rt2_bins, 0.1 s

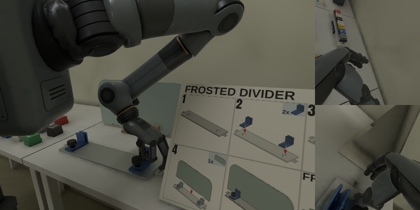R 193 -305 46, 0 0 -100, -47 -88 0, 48, tips 26 18 124, 27 82 125, 6 82 125, -13 40 66. L 540 124 373, 54 -75 -38, -63 -66 40, 96, tips 17 13 122, 29 -106 123, 6 -107 125, -18 -107 121. Base. Camera -323 -357 363, 96 5 -28, 4 -100 -5

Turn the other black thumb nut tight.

0 126 132 128 128 128 128 132 127 128 128 128 128 128 128 128 128 128 128 128 128 128 128 128 128 128 0 128 128 128 128 128 128 128 128 128 128 128 128 128 128 128
